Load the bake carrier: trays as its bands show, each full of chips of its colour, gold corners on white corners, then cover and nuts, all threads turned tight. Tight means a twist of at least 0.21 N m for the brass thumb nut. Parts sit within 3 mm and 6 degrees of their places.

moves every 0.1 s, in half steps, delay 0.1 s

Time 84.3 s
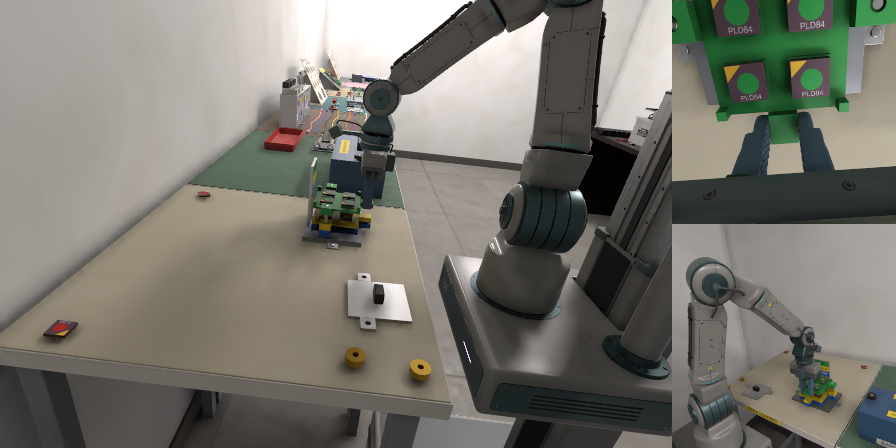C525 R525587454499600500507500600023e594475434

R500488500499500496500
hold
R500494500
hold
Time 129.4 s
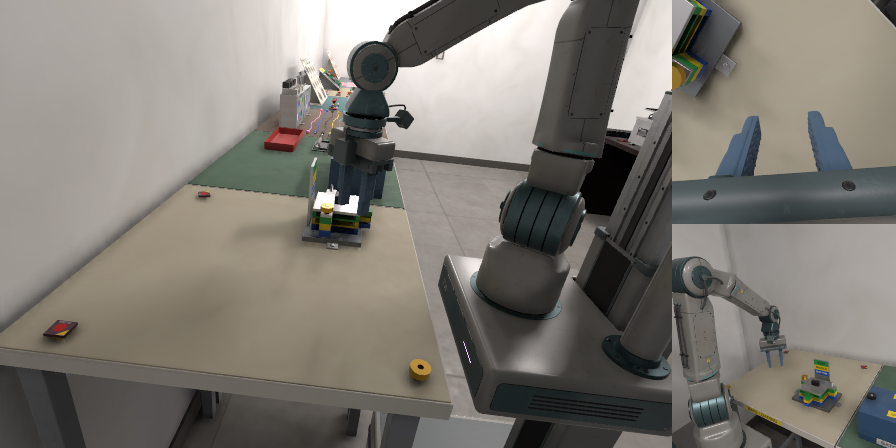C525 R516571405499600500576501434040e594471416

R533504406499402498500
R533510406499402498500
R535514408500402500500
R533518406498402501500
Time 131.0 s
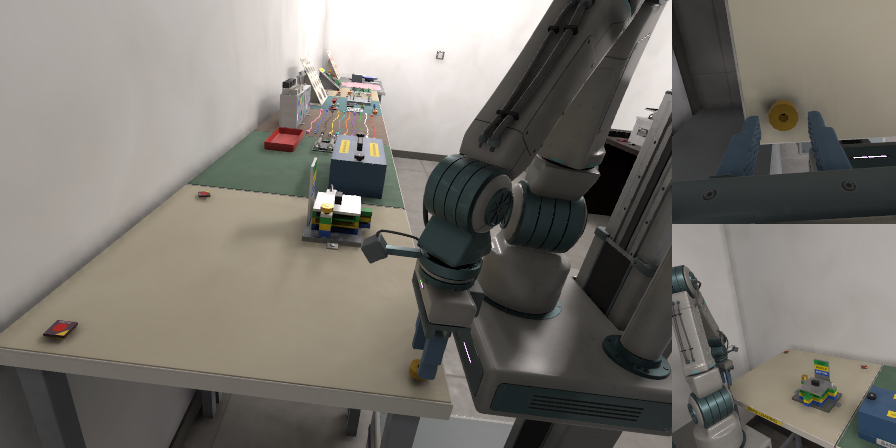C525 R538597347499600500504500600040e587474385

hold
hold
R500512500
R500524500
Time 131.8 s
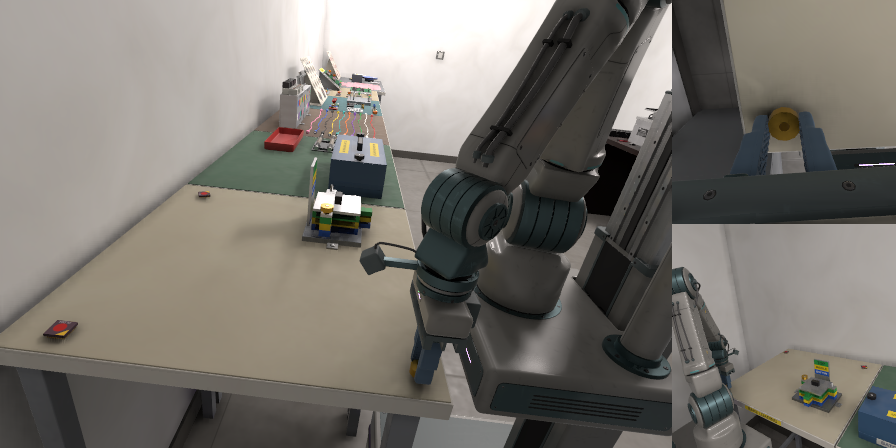C525 R538601347499600499504501600025e585475382

hold
R502500501502500499493
R502488501502500499504
R500470506500498500500
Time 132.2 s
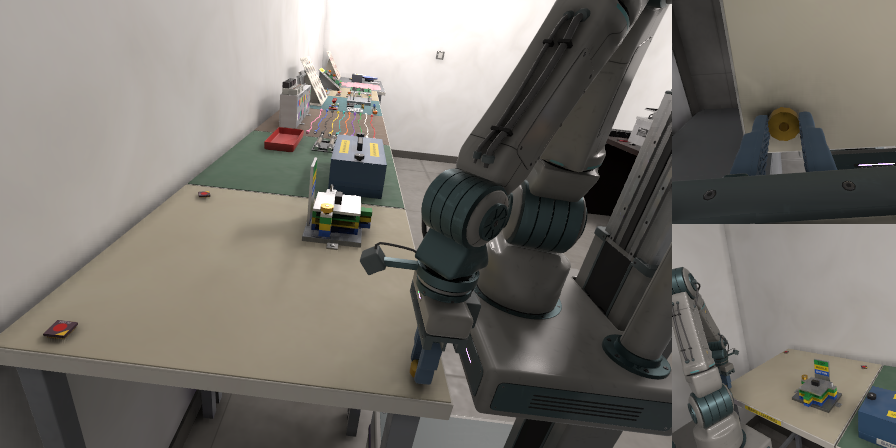C525 R538600347499600500504500600025e585475382

R491450536498488501500
R482440573499474498500
R474438604499456498500
R470442620500442500500
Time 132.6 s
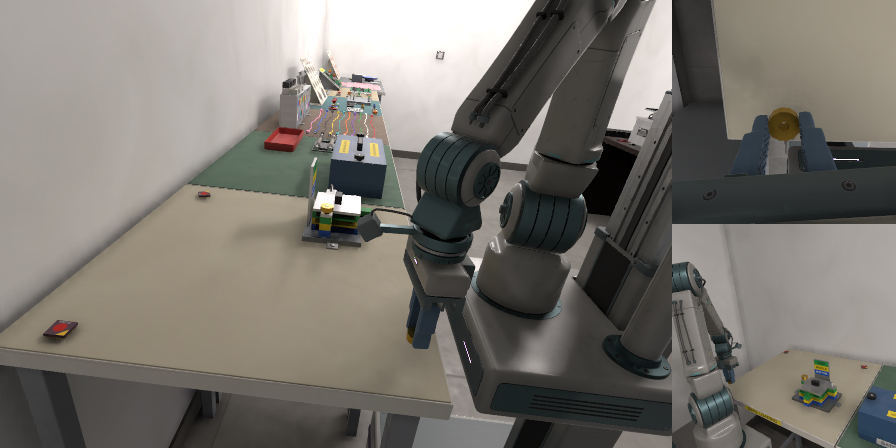C525 R536591356500600499492501600025e587473393

R468450629502436501500
R467458633502434501500
R467466633502434499500e525506578
R466470635502432499500e521508571
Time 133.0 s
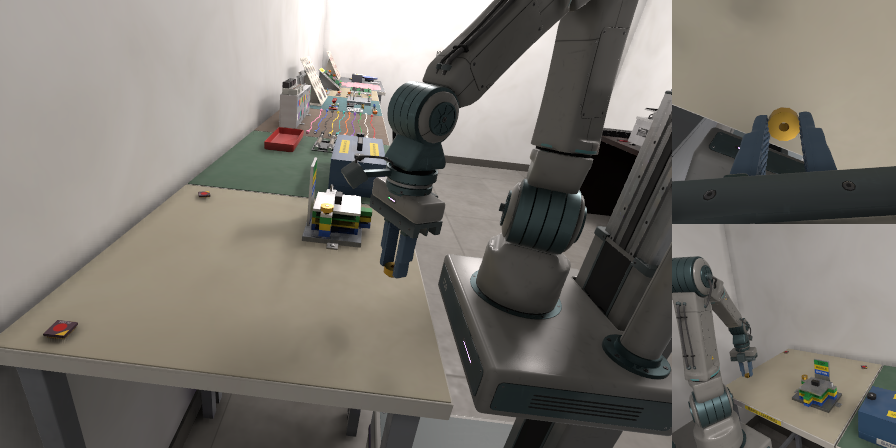C525 R528580385499600499446501584025e594471417

R466474635502432501500
R465478638502434501500
R465484638502434501500e502506537
R465488638502434499500e491508538
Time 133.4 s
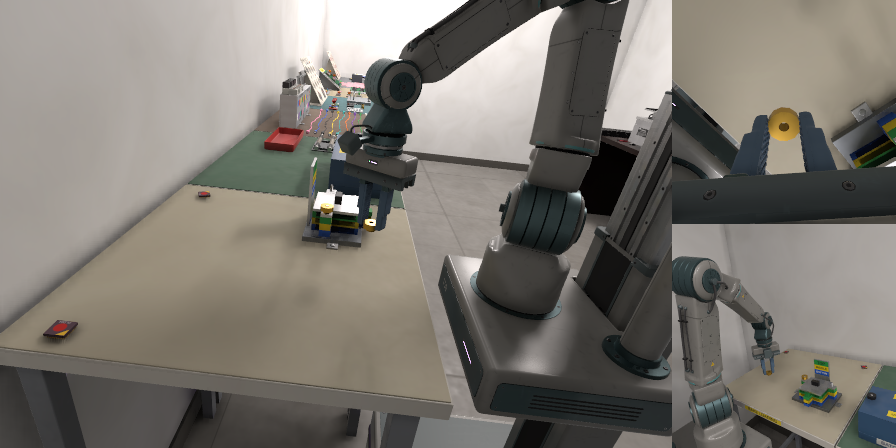C525 R521576412499600499414500551025e596473427

R465490638501432502500e485512552
R465492638501432502500e486522578
R463498638502432501500e485538607
R463506640502434501500e485554622
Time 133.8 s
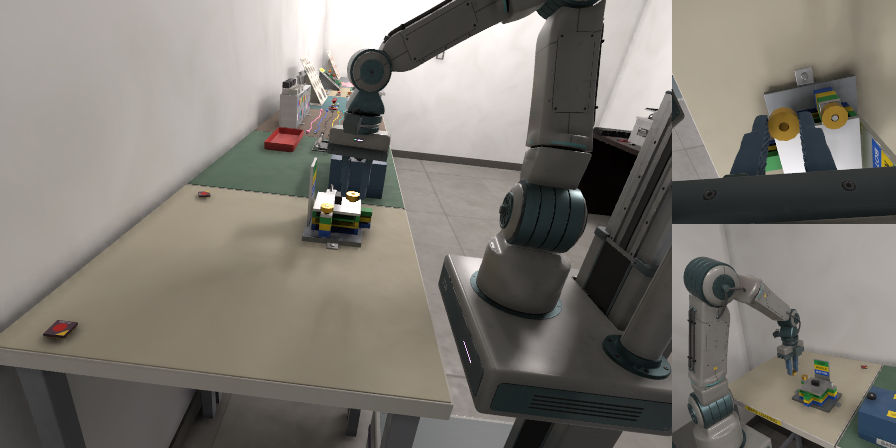C525 R514574440499600499400500507025e594478443

R463514638502436501500e485562620
R465520632502440501500e484566610
R469524608502456501500e484558585
R478522579502472501500e486544556
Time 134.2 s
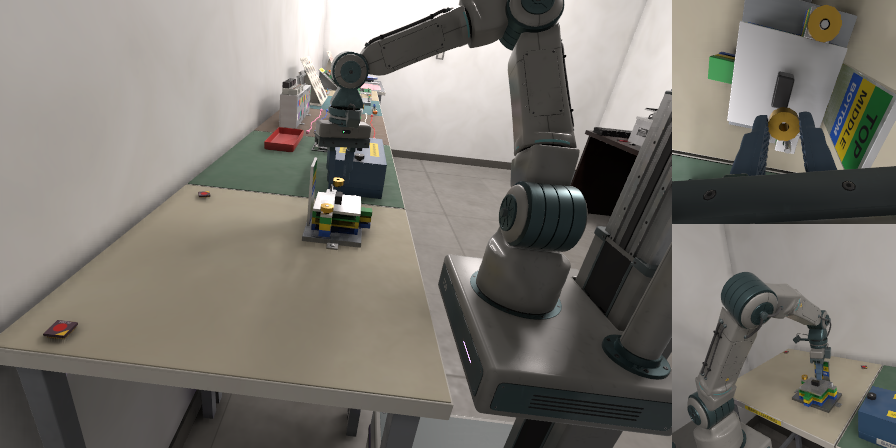C525 R507578465500600499405500469025e591490465

R487512543e491522527
Re496508509
hold
R499498498500500500500
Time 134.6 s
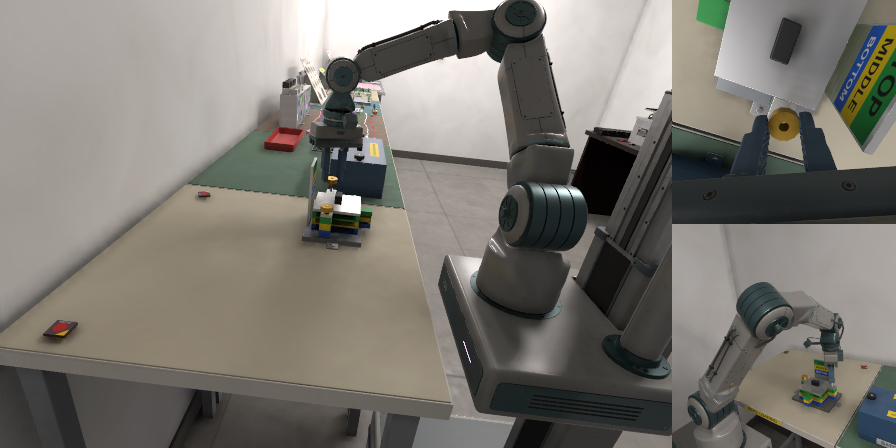C525 R505580471499600500407499464025e590493469

hold
R500500500
R502500501
R503502503500502500500
R502502501
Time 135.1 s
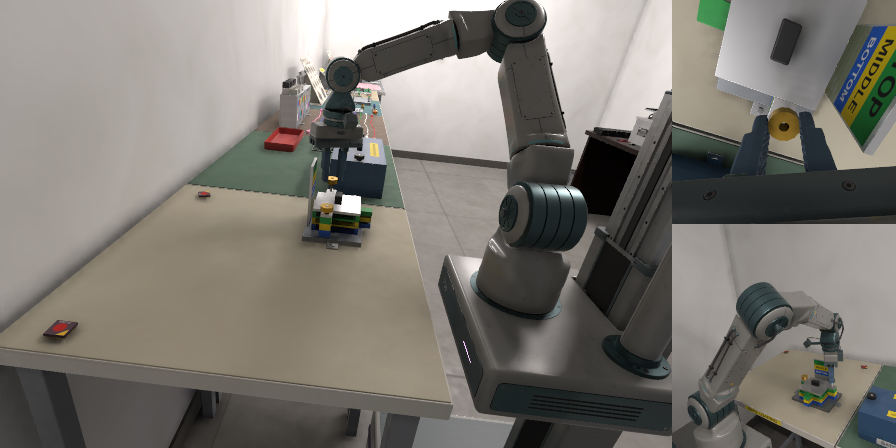C525 R506580471499600500407499464025e590493469

R500506500
R499512498
R500516500
R500518500
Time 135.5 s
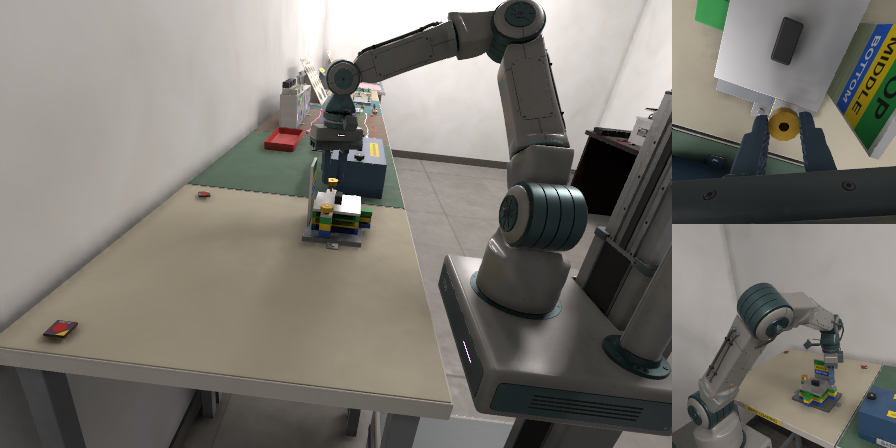C525 R506581471500600500406500465025e590494469

R499514498
hold
hold
R500504500500532500500
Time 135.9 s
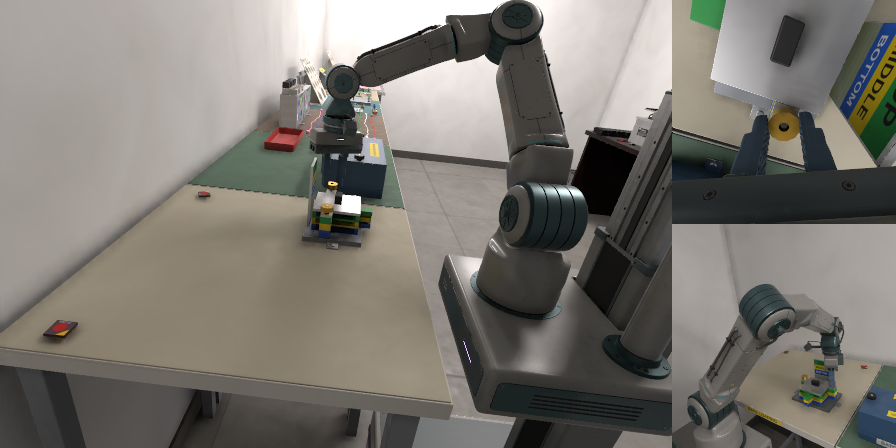C525 R506583471499600500406499465025e589494470

R500502500500566500500e487476468
R500502500499600498500
R500502500499618498500
R500502500499626498500e475466447
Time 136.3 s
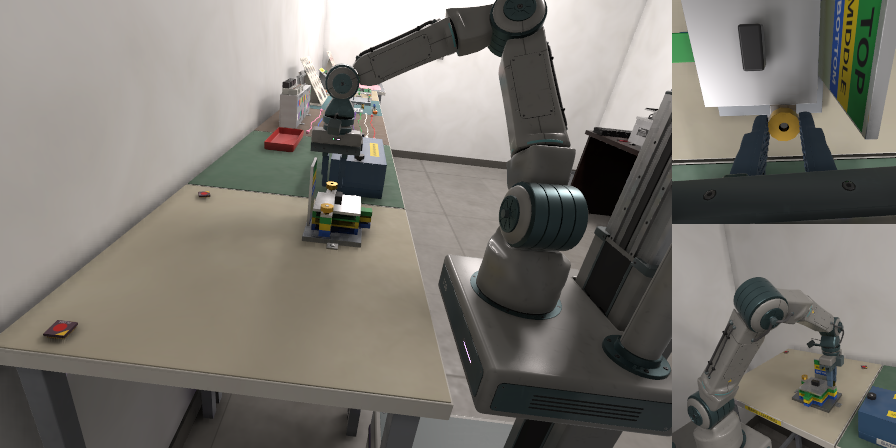C525 R506583471499600500401499513025e587491465

R500502500501628498500
R500502500501628498500
R501502502499630498500e478480456
R501502502500630500500e486488471
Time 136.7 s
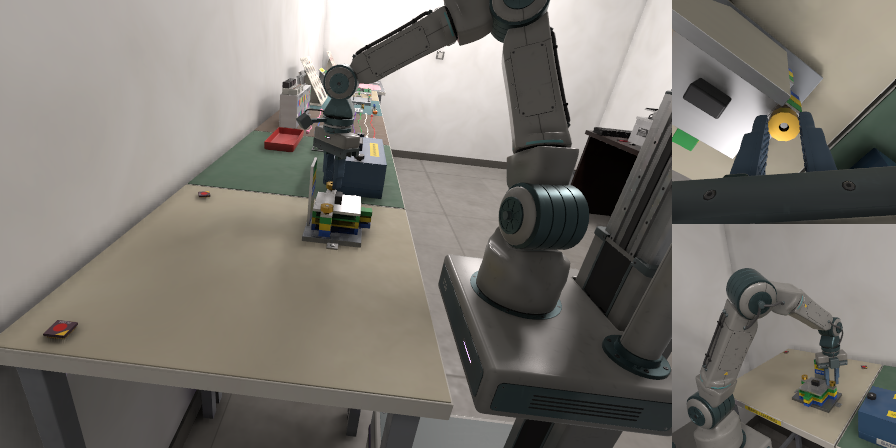C525 R505583471500600500457500590025e582484453

R500502500500628500500e493496489
R500502500500628500500e501500504
R500502500499626498500e502502506
R500502500499612498500
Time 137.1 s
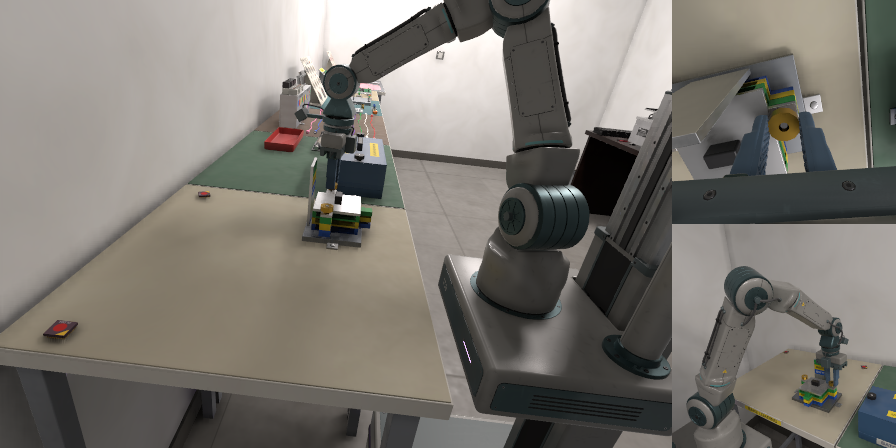C525 R505583471499600500532500595025e581483451

R500502500500590500510e498500499
R500502500500554500509
hold
hold
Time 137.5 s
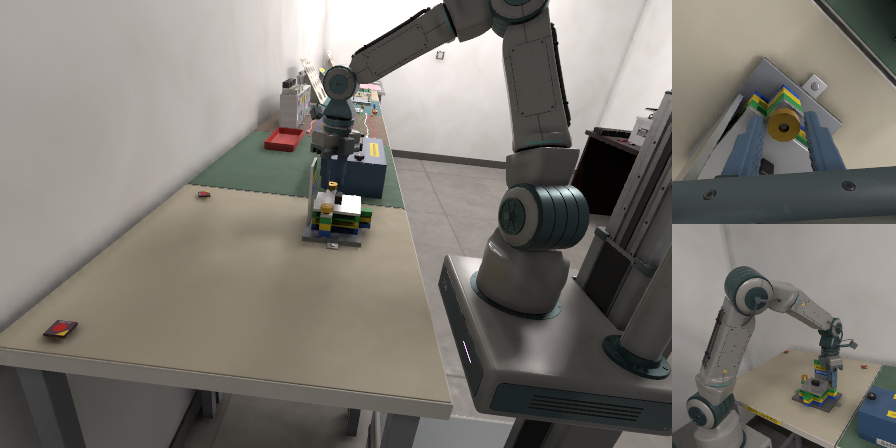C525 R505584471500600500576500565034e581483451

hold
hold
R500500500500468500500
R500500500500434500500
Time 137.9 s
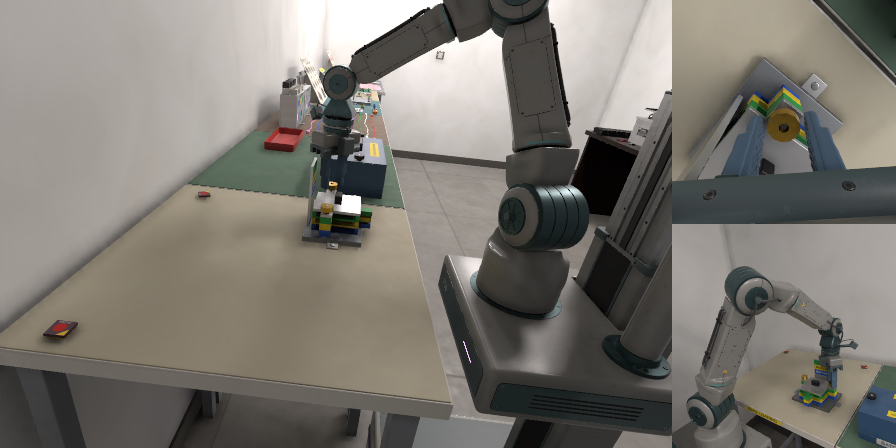C525 R505584471500600500571500570034e581483452

R501500502500400500500
R500500500500384500500e519522540
R500500500500374500500
R499500498501372502500
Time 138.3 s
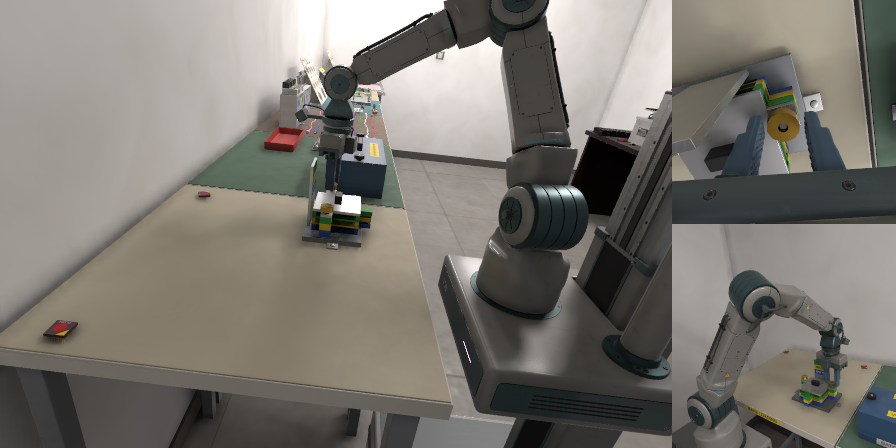C525 R505584471500600500504500600034e585488460

R500500500501372502500e522534552
R500500500500372500500
R499500498500372500500
R500502500500372500500
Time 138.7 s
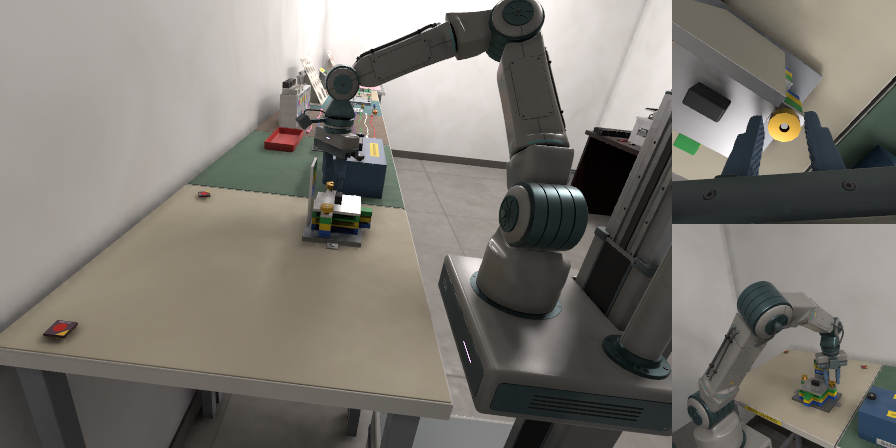C525 R505583471500600500425500566034e589496471

R500500500500372500500
R499500498500372500500
R498500499500372500500
R500500500500372500500
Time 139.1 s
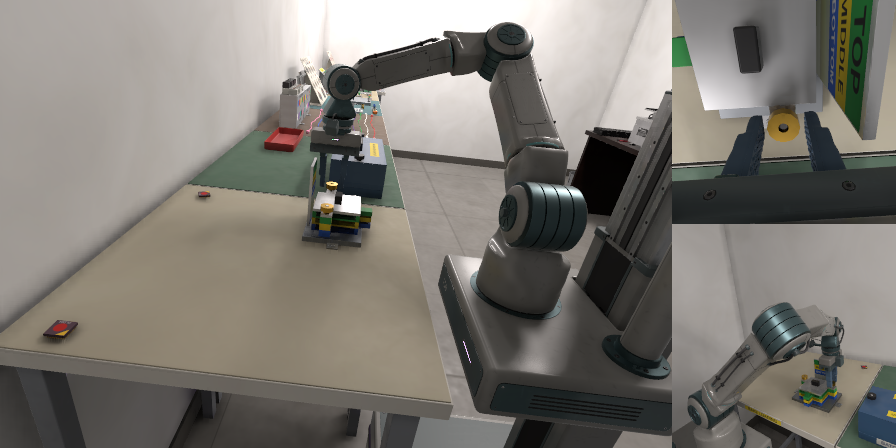C525 R506583471500600500400500495034e591504479

R500500500500372500500
R500500500500376500500
R499500498501390502500
R499500498501410502486
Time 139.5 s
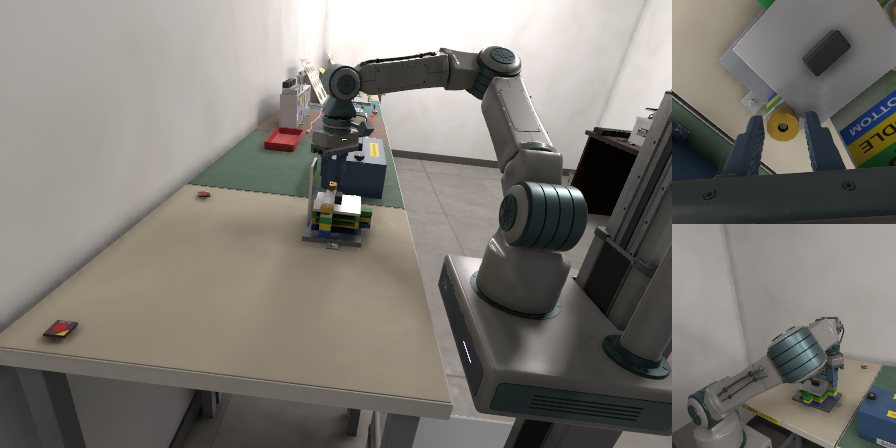C525 R506583471500600500439500421034e592515488

R500500500500446500500
hold
hold
R498500499498506501500
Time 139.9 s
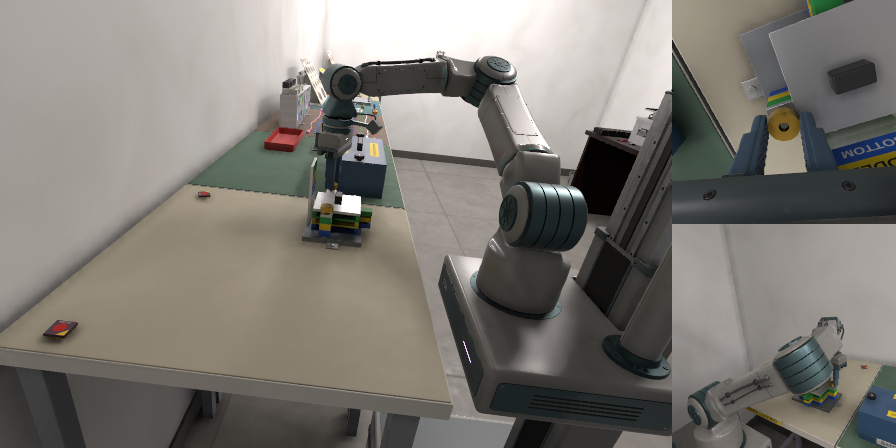C525 R506583472500600500468500405027e592520491

R498502499500532500490
R499502498500566500500
R499502498500598500500
R499502498500618500500
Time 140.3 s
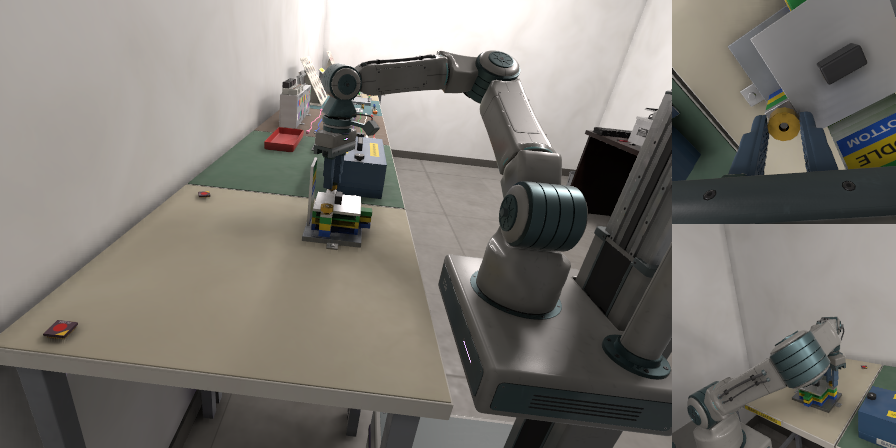C525 R506583472500600500442500419027e592517489

R499502498500626500500
R499502498500628500500
R499502498500630500500
R499502498500630500500
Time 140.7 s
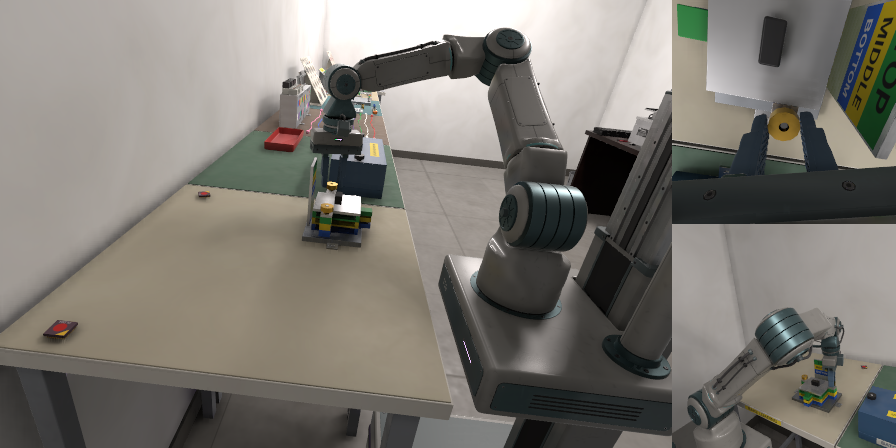C525 R506583471500600500400500502027e591503479

R500502500500628500500
R500502500499628498500
R500502500499628498500
R500502500499628498500
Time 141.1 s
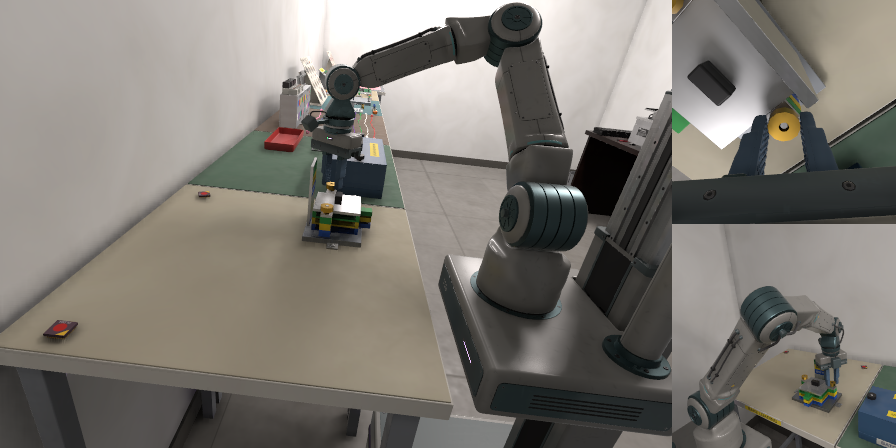C525 R506583471500600500438500579027e588493469

R500502500500628500500
R500502500500628500500
R500502500499628498500
R500502500499626498500e474474451
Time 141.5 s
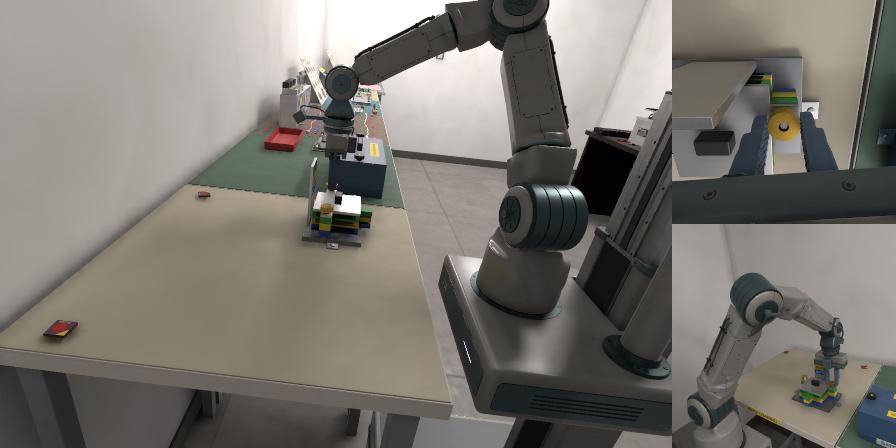C525 R505583471499600500522500598027e584487459

R500502500500612500500
R500502500500590500510
R501502502500552500507
R499500502500520500500
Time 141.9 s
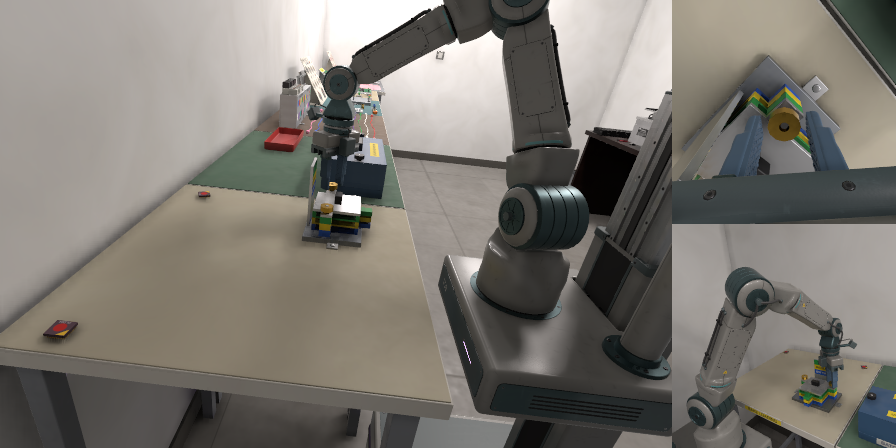C525 R505584471500600500575500566034e581484452

hold
R500500500500500500500
hold
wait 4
R499500498500472500500
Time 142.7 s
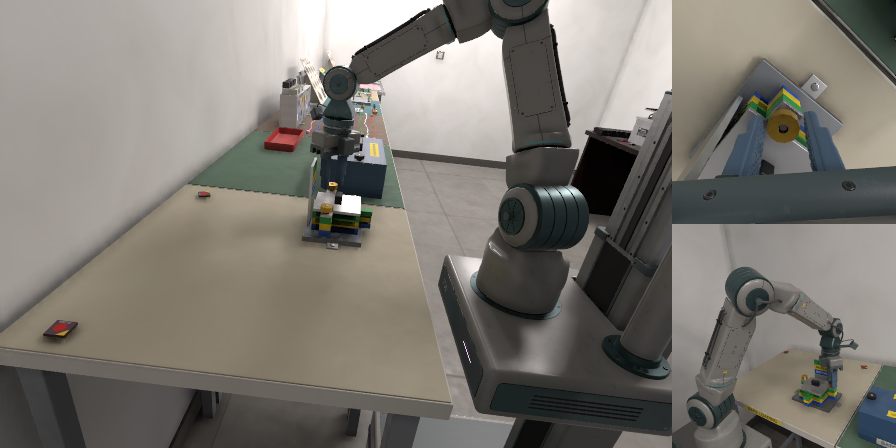C525 R505584471499600500576500565034e581484452

R499500498500440500500e507508517
R500500500500410500500
R500500500500396500500
R500500500500386500500e519522540
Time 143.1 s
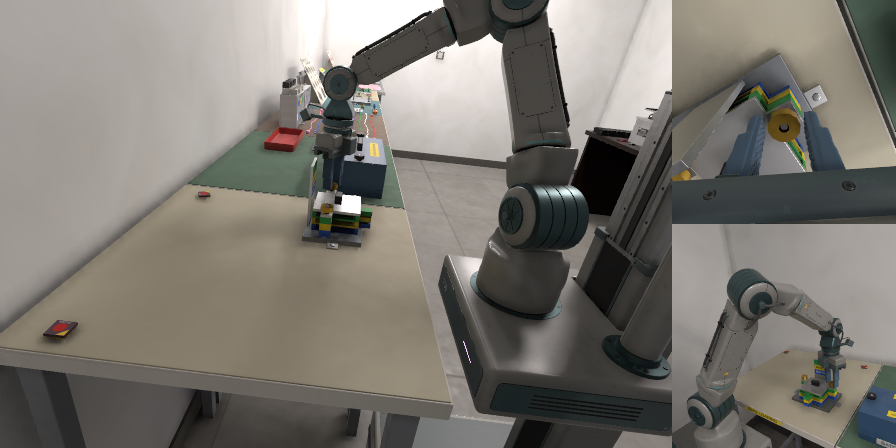C525 R505584471500600500531500595034e584486457

R500500500500384500500
R499500498500384500500
R500500500500386500500
R500500500500386500500
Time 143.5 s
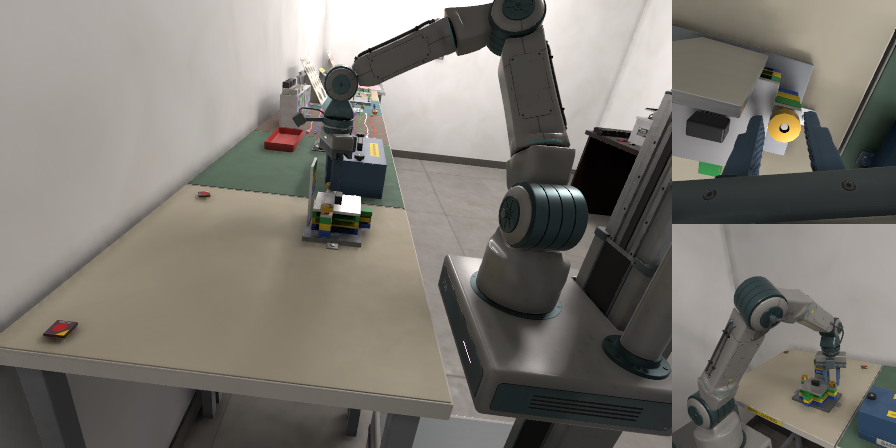C525 R505584471500600500463500593034e586490464

R499500498500386500500e517538547
R500500500500384500500
R500500500500384500500
R500500500499386502500
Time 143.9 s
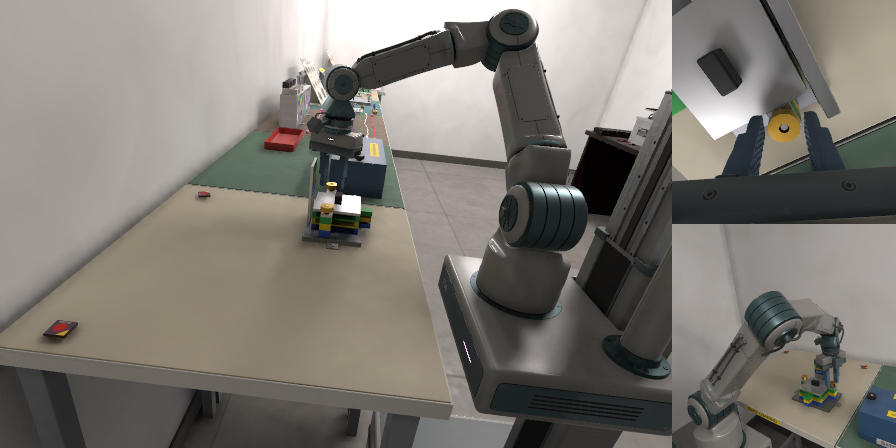C525 R506584471500600500404500529034e590501477

R499500498499386502500
R499500498500384500500
R500502500502384499500
R498500501500386500500
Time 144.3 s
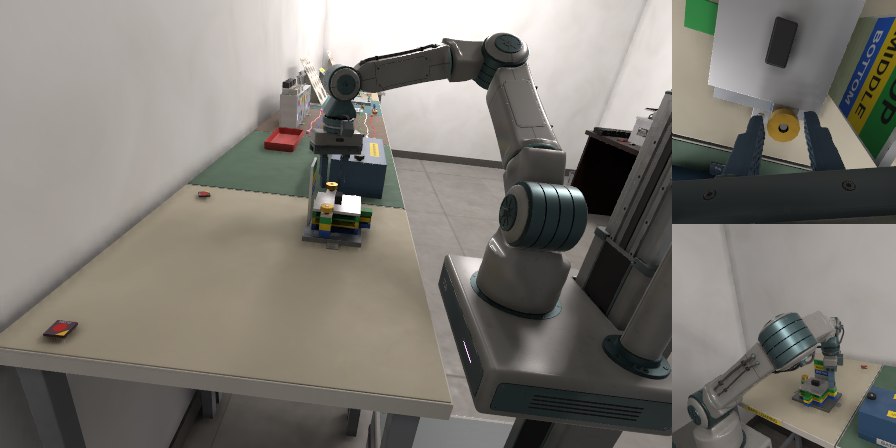C525 R505584471500600500408500461034e592508483

R500500500500388500500
R499500498500400500500
R499502498500420500486
R500500500500452500500
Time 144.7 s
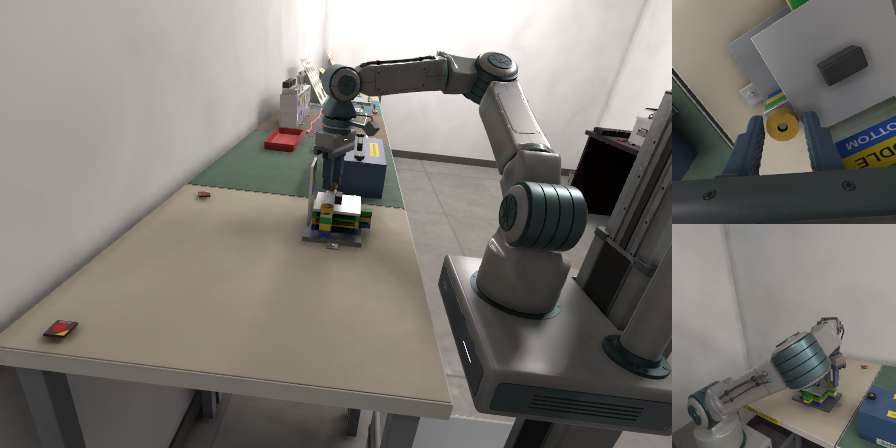C525 R506584472500600500462500407026e592519491

hold
hold
R499500498498506501493
R499500498498528501504
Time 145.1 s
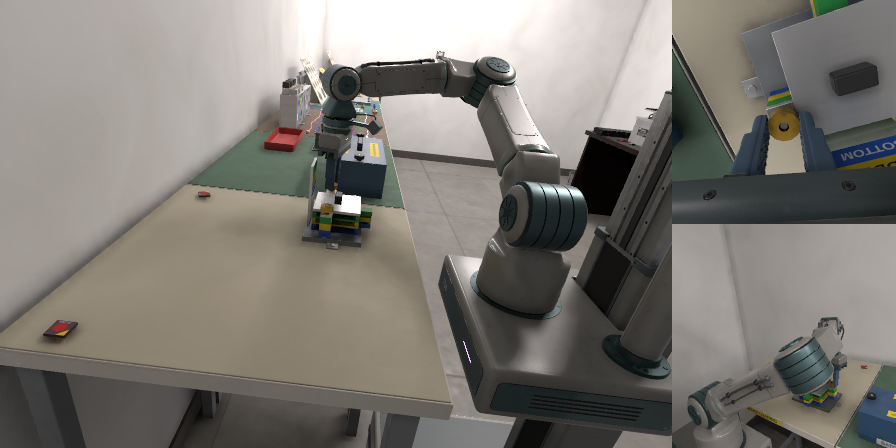C525 R506584472500600500470500405025e592520491

R499500498500558500500
R499500498500588500500
R499500498500606500500
R499500498500614500500
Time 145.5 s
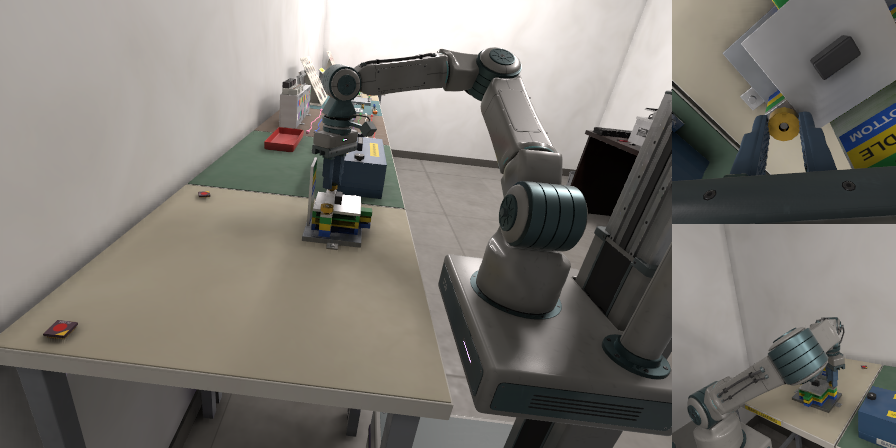C525 R506584472500600500432500426025e592515488

R499500498500614500500
R499500498500614500500
R499500498500616500500
R499500498500616500500
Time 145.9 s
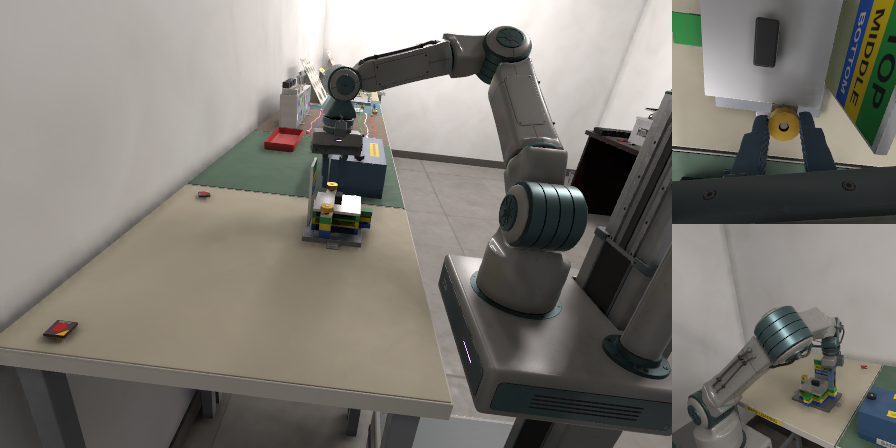C525 R506584472500600500400500506025e591503479

R499500498500616500500
R499502498500614500500
R499502498500616500500
R498502499500616500500
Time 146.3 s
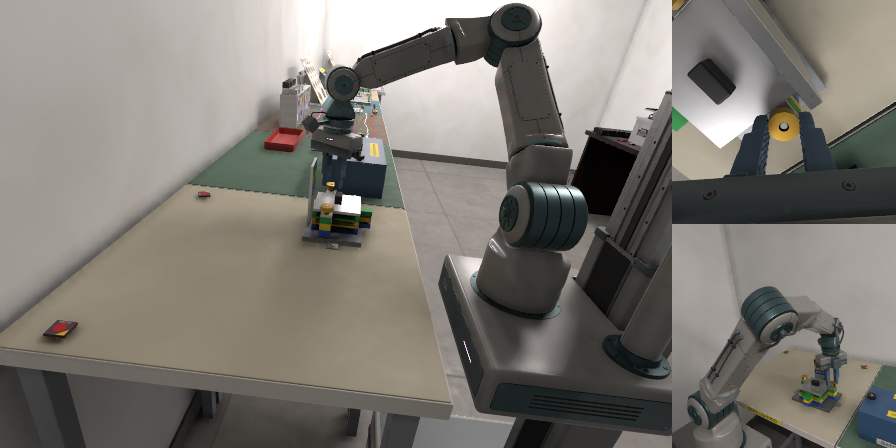C525 R506584471499600500435499576025e588494469

R498502499499616498500
R498502499499614498500
R498502501500614500500
R498502501500616500500
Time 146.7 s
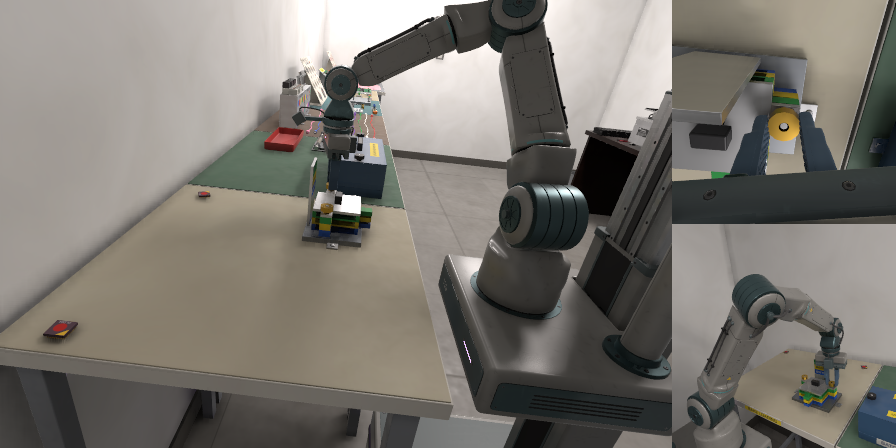C525 R506584471500600500498500600025e585489462

R498502501500614500500
R498502501500600500500
R498502501500580500510e483486469
R498502501500548500509
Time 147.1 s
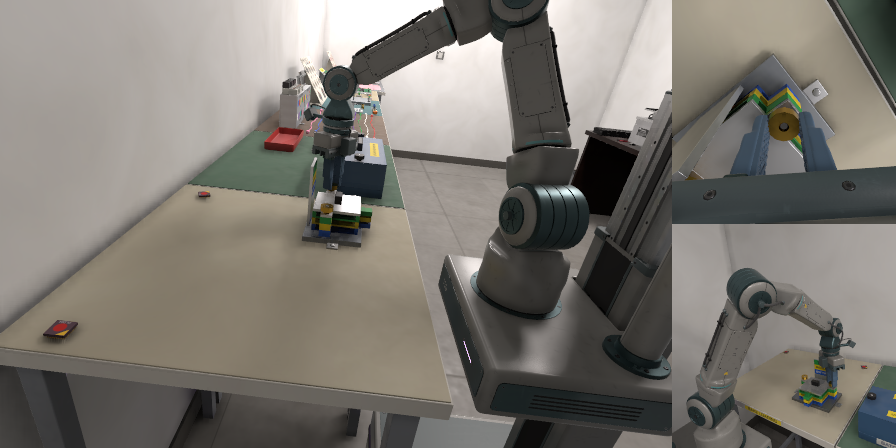C525 R505584471500600500570500571035e581484453

R500500500
hold
hold
hold
hold
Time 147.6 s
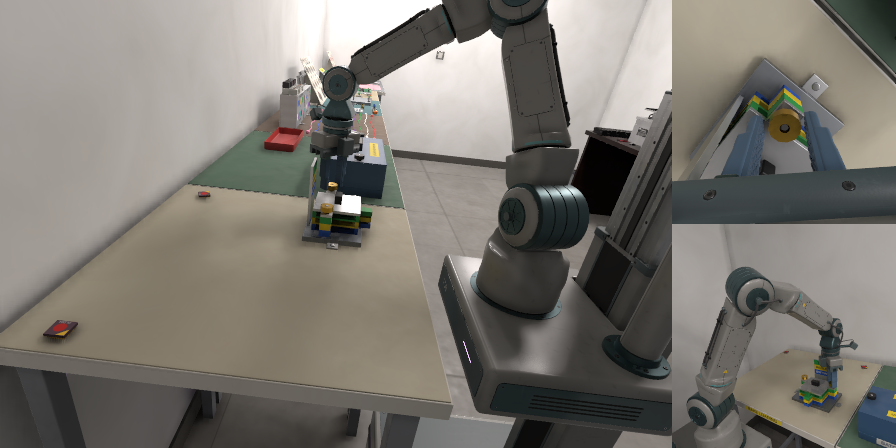C525 R505584471500600500576500565034e581483452

hold
R500500500500468500500
R500500500500434500500
R501500502500402500500
R500500500500384500500e519520540
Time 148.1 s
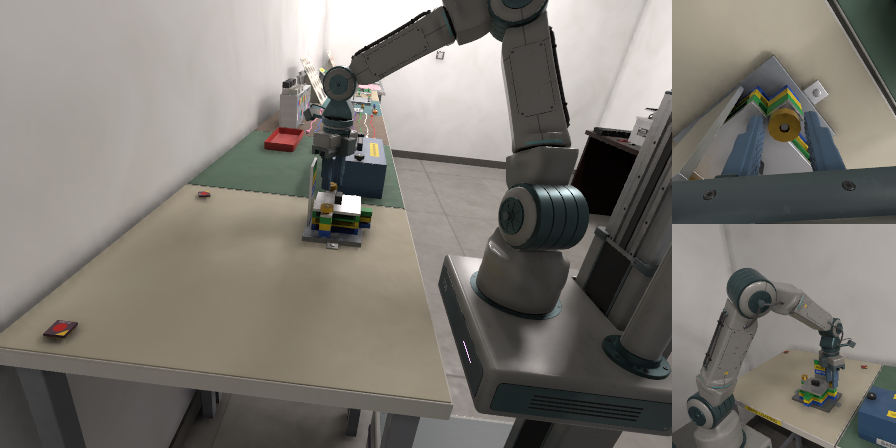C525 R505584471500600500546500589034e583486456

R500500500500374500500
R500500500501372502500
R500502500498372501500e522536552
R500500500500372500500
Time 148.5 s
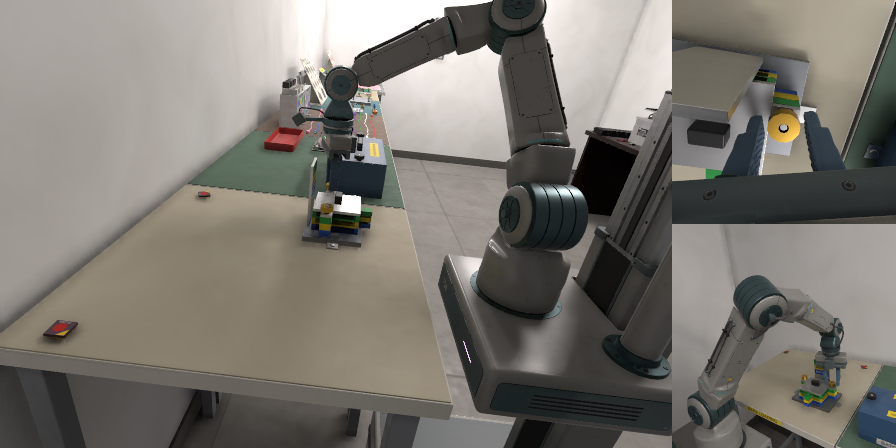C525 R505584471499600500471500596034e586490464

R499500498500372500500
R499500498501372502500
R500500500500372500500
R500500500500372500500
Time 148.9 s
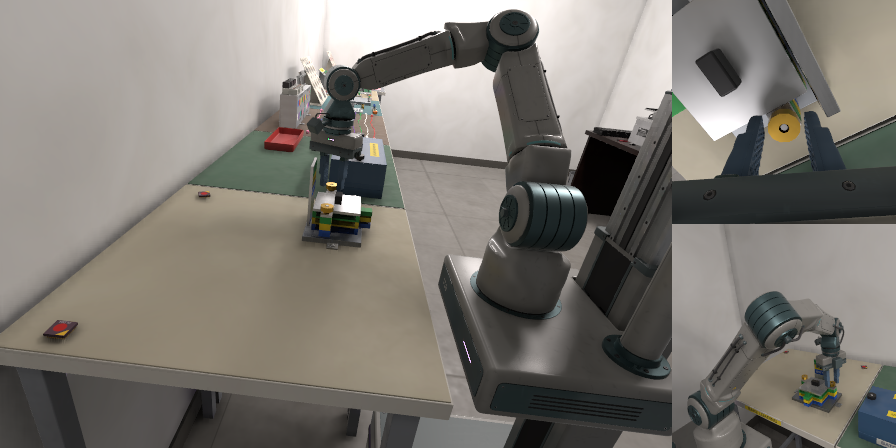C525 R505584471499600500408499538034e590498474

R499500498500372500500
R499500498501372502500
R499500498501372502500
R500500500500376500500
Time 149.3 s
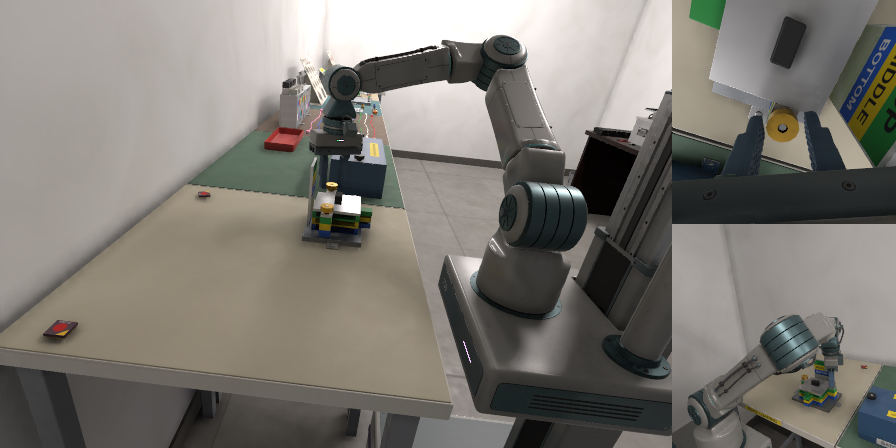C525 R505584471499600500417499444034e592512486

R501500502500390500500
R498500501500410500486
R499500498500446500500
hold
